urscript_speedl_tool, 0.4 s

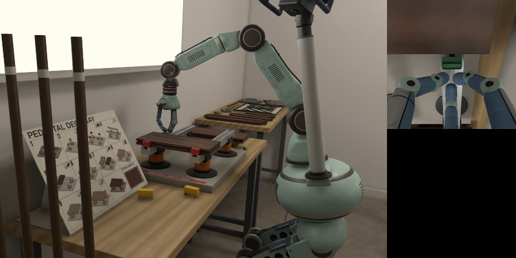R -91 341 1491, 0 100 0, -62 0 79, 7, tips 0 -13 146, 10 5 145, -10 5 145. Base. Camera 499, 1 22 98, 100 -5 0

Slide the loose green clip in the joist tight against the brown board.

speedl(in_tool([0.003, -0.002, -0.001, 0.00, 0.00, 0.00]), a=5)
rq_move(230)
set_thumb([0.000, 0.000, 0.000])
set_index([0.004, 0.001, 0.000])
set_middle([0.000, 0.000, 0.000])
set_base([0.000, 0.000, 0.000])
